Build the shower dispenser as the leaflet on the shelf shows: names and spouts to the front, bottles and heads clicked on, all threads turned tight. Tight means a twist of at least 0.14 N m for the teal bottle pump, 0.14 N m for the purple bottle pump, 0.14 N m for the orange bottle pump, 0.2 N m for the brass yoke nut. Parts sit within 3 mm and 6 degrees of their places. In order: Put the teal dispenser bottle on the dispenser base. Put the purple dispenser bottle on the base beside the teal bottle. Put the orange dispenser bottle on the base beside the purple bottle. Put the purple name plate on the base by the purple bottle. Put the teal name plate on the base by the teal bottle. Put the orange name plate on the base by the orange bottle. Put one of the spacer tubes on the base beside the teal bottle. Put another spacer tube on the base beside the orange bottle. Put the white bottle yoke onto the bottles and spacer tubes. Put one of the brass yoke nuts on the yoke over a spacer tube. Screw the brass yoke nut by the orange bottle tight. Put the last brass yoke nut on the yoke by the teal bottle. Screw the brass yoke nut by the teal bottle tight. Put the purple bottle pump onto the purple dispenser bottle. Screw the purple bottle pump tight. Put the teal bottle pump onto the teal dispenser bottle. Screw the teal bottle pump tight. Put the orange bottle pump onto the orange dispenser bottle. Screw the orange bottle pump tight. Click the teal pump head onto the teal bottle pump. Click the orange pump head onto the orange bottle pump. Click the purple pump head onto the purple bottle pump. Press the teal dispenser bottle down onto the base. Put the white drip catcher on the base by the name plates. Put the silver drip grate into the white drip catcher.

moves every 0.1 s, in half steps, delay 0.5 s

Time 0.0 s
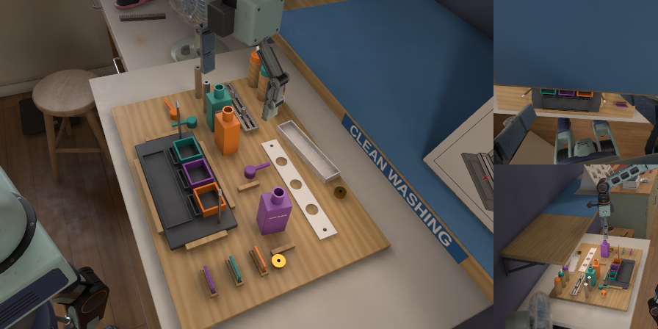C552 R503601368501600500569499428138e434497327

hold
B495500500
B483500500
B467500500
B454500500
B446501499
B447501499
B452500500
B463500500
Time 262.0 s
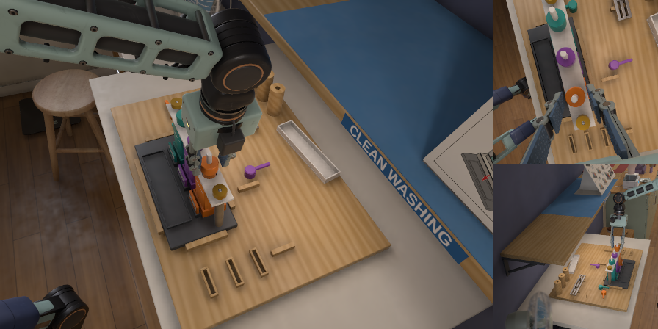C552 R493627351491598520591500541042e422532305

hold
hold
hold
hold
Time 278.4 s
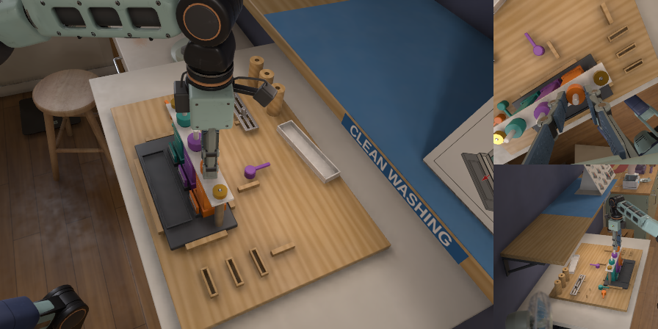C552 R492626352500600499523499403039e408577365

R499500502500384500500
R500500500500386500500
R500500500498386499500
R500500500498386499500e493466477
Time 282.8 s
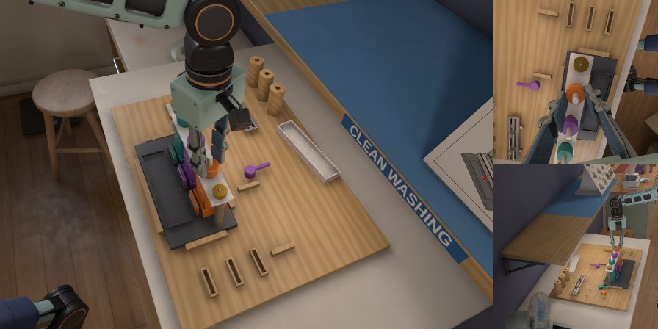C552 R493627352500600499423500437032e411537327

R500500500498596499500
R500498500500594500500
R500498500500594500500
R500498500500594500500
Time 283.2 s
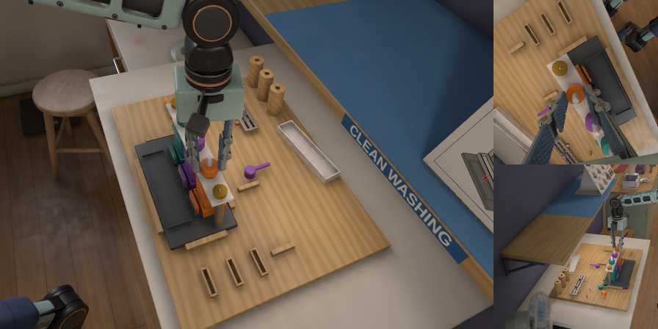C552 R493627352500600500401500510032e409540332

R499498502500594500500
R499498502500592500500
R500498500500594500500
R500498500501592498500
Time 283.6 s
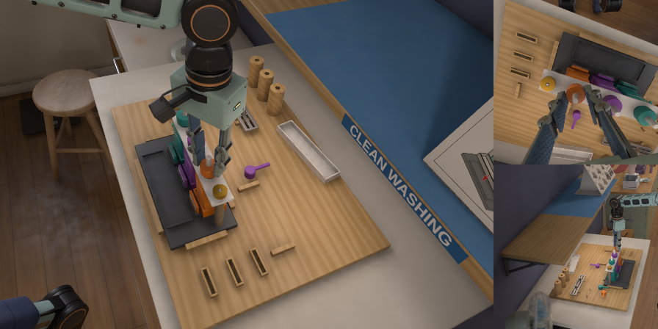C552 R493627352500600500425500567032e407544339

R500498500501594498500
R499498502502596501500
R499498502502594501500
R500498500501592498500
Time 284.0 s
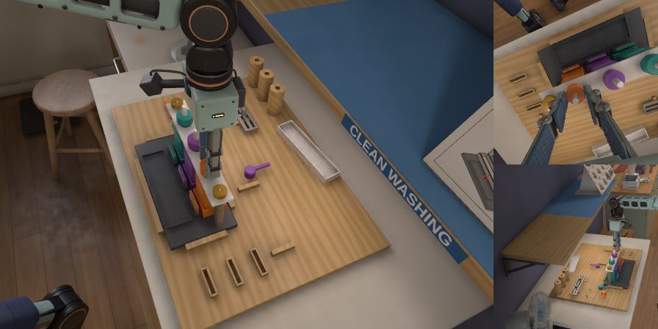C552 R493627352500600500495500600032e405549345

R502498501501594498500
R502498501501594498500
R502498501501594498500
R502498501501594498500
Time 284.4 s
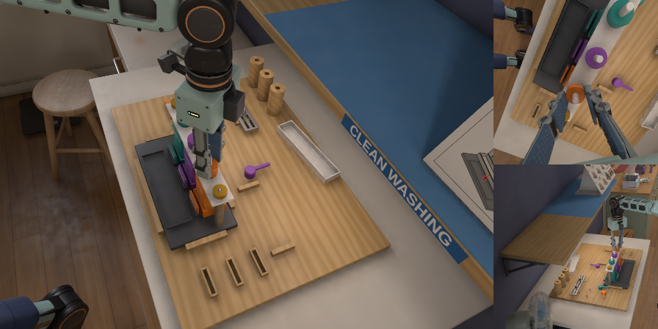C552 R493627352500600500555500584032e404555351

R502498501500594500500
R501498498500592500500
R501498498500594500500
R501498498500592500500
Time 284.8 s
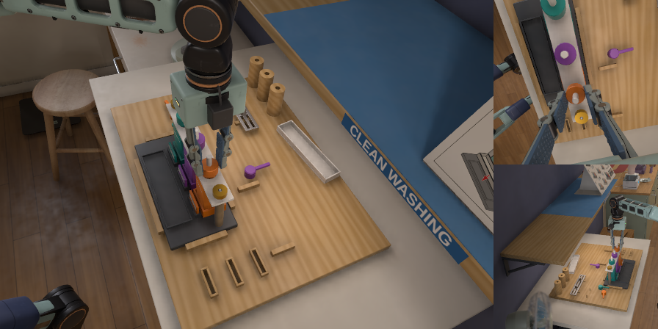C552 R492627352501600499598500519032e404562357

R501498498500580500500
R501498498500568500500
R501498498500560500500
R501498498500554500500
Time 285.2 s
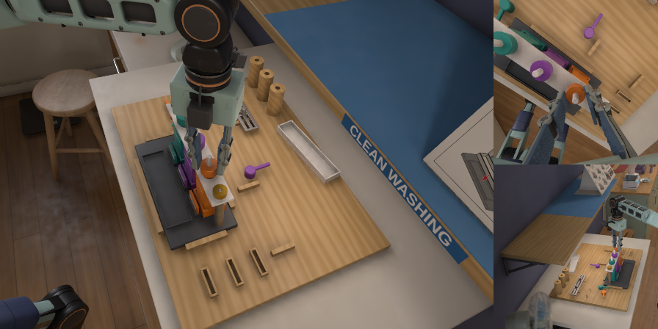C552 R492627352500600499587499451032e405569361

R500498500500550500500
R500498500500552500500
R501498498500552500500
R501498498500546500500
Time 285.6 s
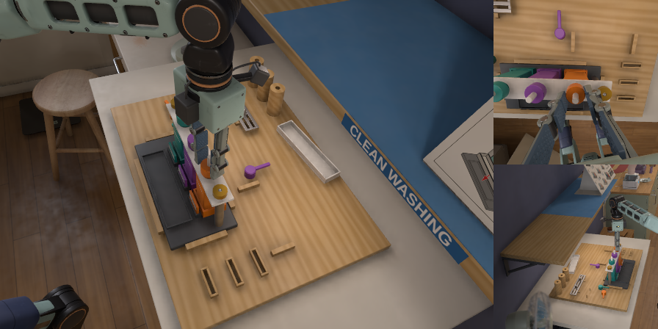C552 R492627352500600499557500418032e407574363

R500500500500490500500
hold
hold
hold
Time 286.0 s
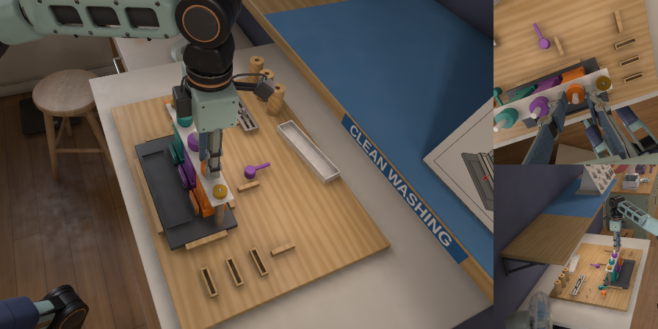C552 R492627352499600499523499403032e408577365

hold
R500500500500498500510
R500500500500498500509
hold
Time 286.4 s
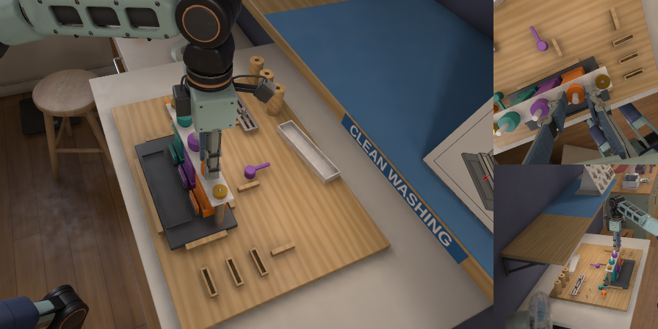C552 R492627352500600499526499403032e407576364

hold
R500496500
R500484500
R500468500
R500444500
R500428504500498500500
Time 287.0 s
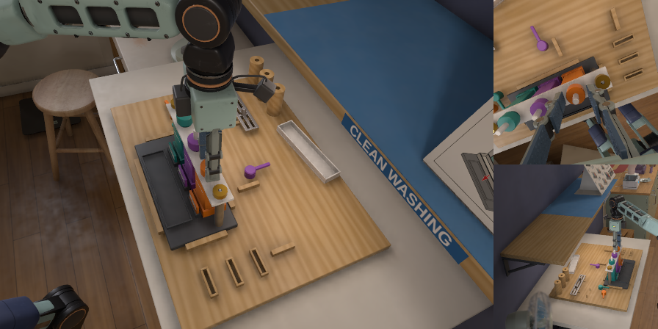C552 R492627352500600499527499404042e407576364

R495434520500492500500
R488454539500484500500e490462480
R481480568500472500500e477472487
R474498592502462501500e475494501
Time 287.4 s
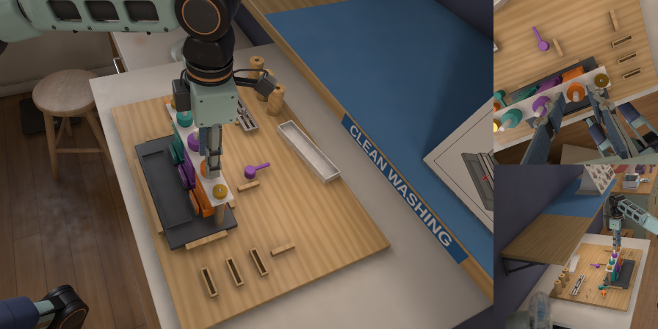C552 R492620352500600499527499404042e408573363

R471516608500458500500
R469528612500456500500
R470536610503458499500
R471542608503458499500
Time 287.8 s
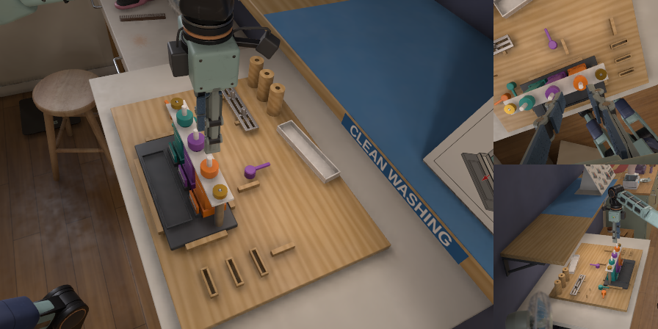C552 R490610360500600499538499408042e406566359

R472554602502460501500
R477568591502466501500
R482586571503472499500
R488598554503478499500
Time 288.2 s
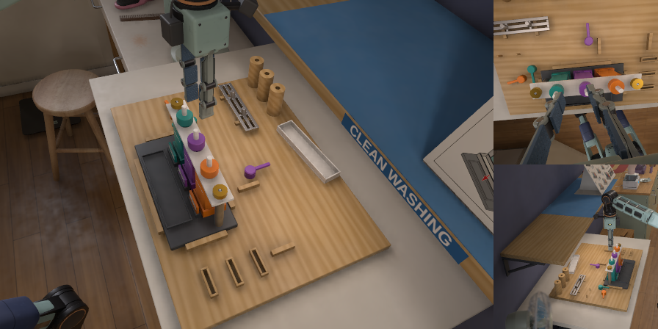C552 R485614381500600499563499422042e402569362

R492600536502484501500
R496590522502490501500
R498564513503494499500
R499536506
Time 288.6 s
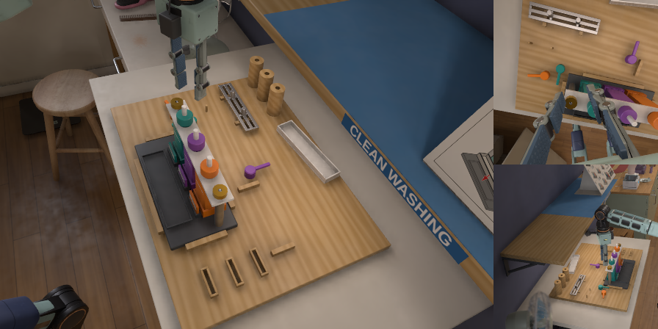C552 R479627402500600499582499443042e401577366

R499514502
R500504500
hold
hold
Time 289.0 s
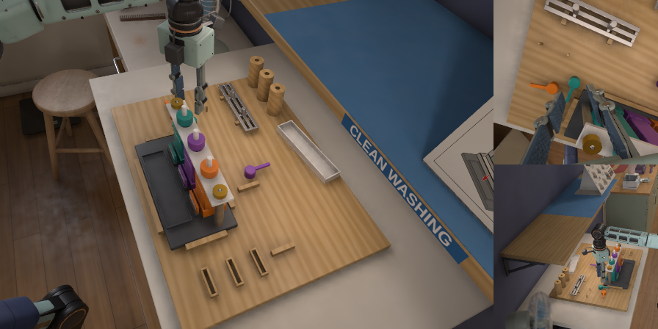C552 R478648410500600499588500453042e400585369

R502508501
R504518502
R504528500
R503532499
R503528499
